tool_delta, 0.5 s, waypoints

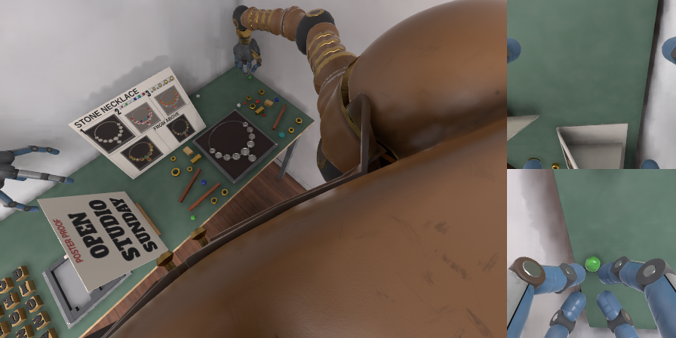R -24 750 936, 7 98 16, -99 5 16, 26, tips 0 -23 179, 23 0 179, 0 23 179, -23 1 179. L -758 643 237, 15 98 14, -99 13 10, 190, tips 0 105 179, 105 0 179, 0 -105 179, -105 0 179. Base. Camera 811, 0 92 40, 100 0 0

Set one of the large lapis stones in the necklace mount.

R499498523500500500499t500499500i501500500m500500499r500500500 L500500500500500500499t500500500i500500501m500500501r500500501 B500500500
